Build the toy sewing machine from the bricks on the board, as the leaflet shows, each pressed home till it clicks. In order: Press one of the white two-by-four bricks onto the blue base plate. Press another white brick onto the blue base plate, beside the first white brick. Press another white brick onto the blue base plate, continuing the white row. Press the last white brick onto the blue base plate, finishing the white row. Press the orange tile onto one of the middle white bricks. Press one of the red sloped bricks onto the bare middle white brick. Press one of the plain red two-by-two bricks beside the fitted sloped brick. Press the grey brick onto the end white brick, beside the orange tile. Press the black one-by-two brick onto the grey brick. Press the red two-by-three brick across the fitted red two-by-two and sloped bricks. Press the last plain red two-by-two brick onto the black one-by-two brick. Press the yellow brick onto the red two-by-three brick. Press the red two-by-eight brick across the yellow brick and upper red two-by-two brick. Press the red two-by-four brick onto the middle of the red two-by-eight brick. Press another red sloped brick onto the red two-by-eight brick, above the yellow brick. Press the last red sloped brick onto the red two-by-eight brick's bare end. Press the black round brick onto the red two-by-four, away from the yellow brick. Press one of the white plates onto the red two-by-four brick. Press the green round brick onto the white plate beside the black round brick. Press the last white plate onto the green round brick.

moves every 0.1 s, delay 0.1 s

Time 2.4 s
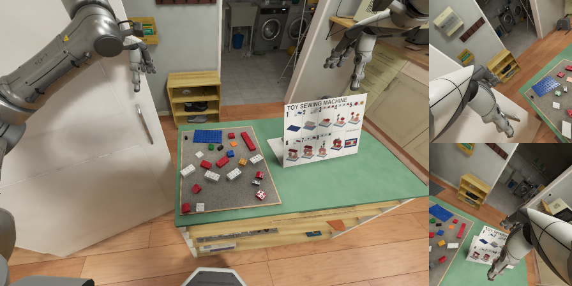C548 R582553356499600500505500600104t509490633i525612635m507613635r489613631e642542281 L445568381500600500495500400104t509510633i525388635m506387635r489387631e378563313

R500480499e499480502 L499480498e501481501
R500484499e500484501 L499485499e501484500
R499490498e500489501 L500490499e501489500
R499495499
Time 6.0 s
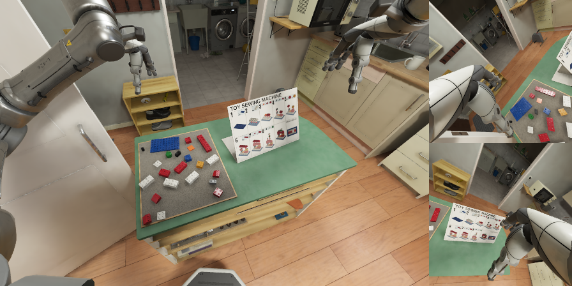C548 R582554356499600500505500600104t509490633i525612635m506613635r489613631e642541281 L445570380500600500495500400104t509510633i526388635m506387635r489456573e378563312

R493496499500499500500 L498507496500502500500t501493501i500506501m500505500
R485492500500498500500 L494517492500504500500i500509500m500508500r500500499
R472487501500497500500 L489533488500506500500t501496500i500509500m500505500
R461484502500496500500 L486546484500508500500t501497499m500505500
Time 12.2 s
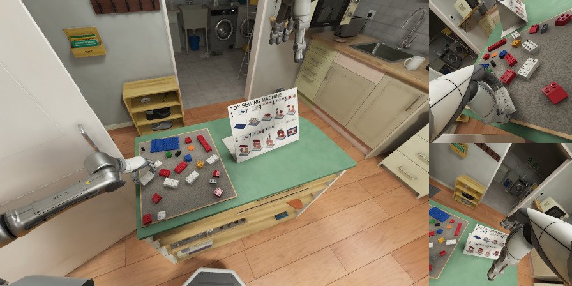C548 R542538359500600500489500599104t509490633i525612635m506613635r489613631e618527307 L420673355500600500443500418057t513486634i526412635m507412635r489456565e362604261

L498491559500475500500t503460489r500499497
L498495562501474501500t503460489r500499498
L498497562501475501500t503460490
L498500559501475501500t503461490r500498499
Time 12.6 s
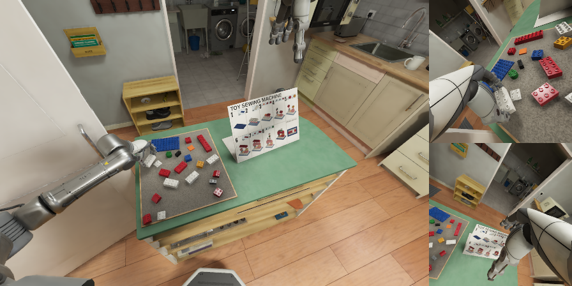C548 R542538359500600500489500599104t509490633i525612635m506613635r489613631e618527307 L419669378501600499473499404057t513485634i526412635m507412635r489455561e374613274

L498501555501476501500t503460489
L499504547501480501500t503460489
L500506538501484501500t503460489
L499508524501489501500t503460489
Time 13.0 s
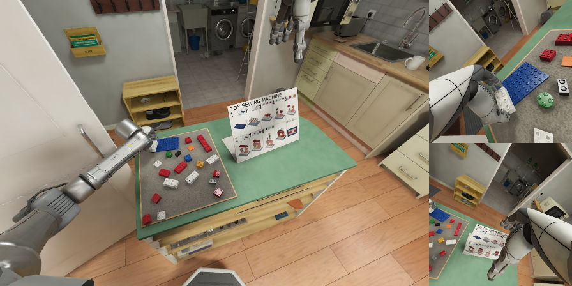C548 R542538359500600500489500599104t509490633i525612635m506613635r489613631e618527307 L418670401501600499505499400057t513486634i526412635m507412635r489453560e392617292

L500508513501494501500t503460489
L500505504t503461490
L500502500501499501500t503461490
L499499499t503460489
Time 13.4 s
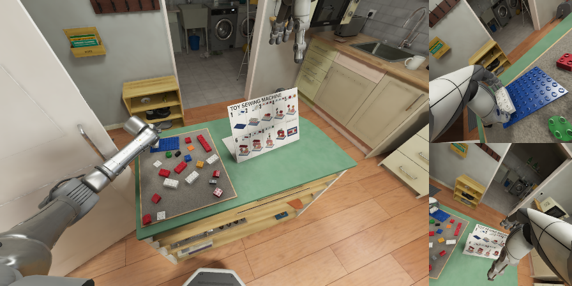C548 R542538359499600500489500599104t509490633i525612635m506613635r489613631e618527307 L418673409501600499516499401057t513485634i526412635m507412635r489453560e400617298

Lt503460489
Lt503460489
Lt503461489
Lt503461489
Lt503460489
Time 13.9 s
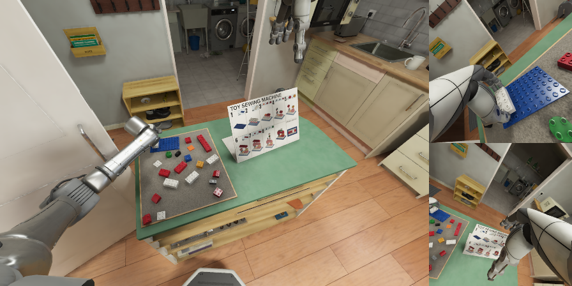C548 R542538359499600500489500599104t509490633i525612635m506613635r489613631e618527307 L418674409500600500516500401057t513486634i526412635m507412635r489453560e400617298

Lt503460490
Lt503460490
Lt503460490
L500501498500501500500t503460490
L501503498t502460490
L501504499t502460489
Lt502460489
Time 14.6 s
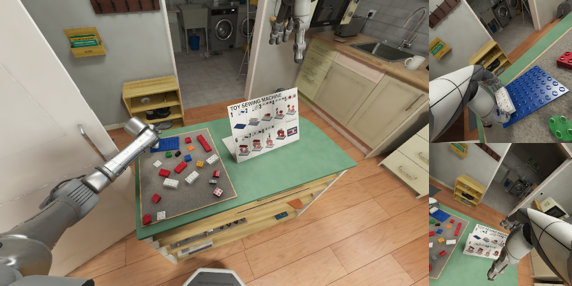C548 R542538359499600500489500599104t509490633i525612635m506613635r489613631e618527307 L418674409500600500515500401057t513486634i526412635m507412635r489453560e400617297

L499501499t502460489
Lt502460490
L499500499t502460490
L500501500t502460490
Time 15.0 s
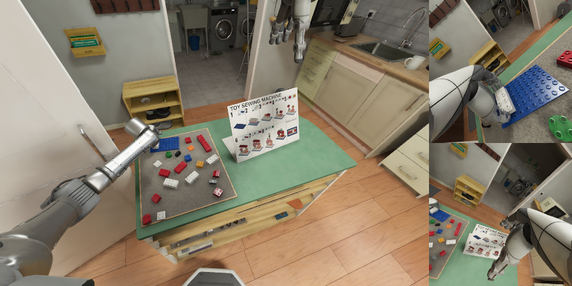C548 R542538359499600500489500599104t509490633i525612635m506613635r489613631e618527307 L418675409500600500515500401057t513486634i526412635m507412635r489453560e400617298

L499501500t502460489
L499501499t502460490
L499505499t502460490
L500508498t502460490
